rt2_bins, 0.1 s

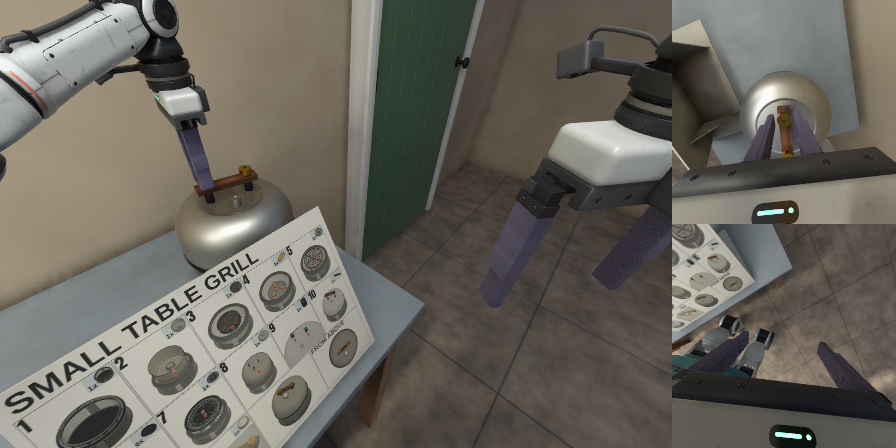R 369 -200 312, 0 0 -100, 26 -97 0, 128. L 610 316 269, 0 0 -100, 74 68 0, 34. Base. Camera 155 9 551, 77 8 -63, 10 -99 0

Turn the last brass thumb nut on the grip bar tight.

0 128 128 128 128 128 128 0 128 128 128 128 128 129 223 128 128 128
